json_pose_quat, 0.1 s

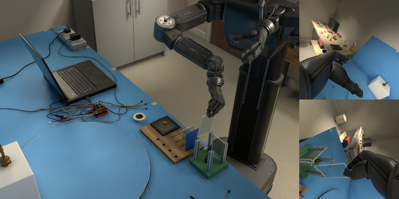R 514 63 252, 59 -16 -79, 32 95 5, 0, tips 13 34 105, 15 44 106, 5 38 53, -8 36 47, -18 35 43. L 502 131 572, 71 -61 -36, -61 -78 12, 81, tips 13 10 103, 18 -89 104, 3 -89 105, -11 -90 102, -24 -88 86. Base. Camera 1505 604 1142, -61 -53 -59, -65 76 0
{"right": {"position": [0.514, 0.063, 0.252], "rotation": [0.319, 0.163, 0.933, -0.027], "gripper": 0.000, "thumb": [0.013, 0.034, 0.105], "index": [0.015, 0.044, 0.106], "middle": [0.005, 0.038, 0.053], "ring": [-0.008, 0.036, 0.047], "little": [-0.018, 0.035, 0.043]}, "left": {"position": [0.502, 0.131, 0.572], "rotation": [0.230, 0.789, -0.237, 0.518], "gripper": 0.081, "thumb": [0.013, 0.010, 0.103], "index": [0.018, -0.089, 0.104], "middle": [0.003, -0.089, 0.105], "ring": [-0.011, -0.090, 0.102], "little": [-0.024, -0.088, 0.086]}, "base": [0.000, 0.000, 0.000]}

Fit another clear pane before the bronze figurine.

{"right": {"position": [0.512, 0.063, 0.245], "rotation": [0.329, 0.170, 0.929, 0.006], "thumb": [0.016, 0.044, 0.101], "index": [0.015, 0.035, 0.102], "middle": [0.005, 0.038, 0.052], "little": [-0.018, 0.034, 0.043]}, "left": {"position": [0.502, 0.130, 0.572], "rotation": [0.230, 0.789, -0.237, 0.517]}}
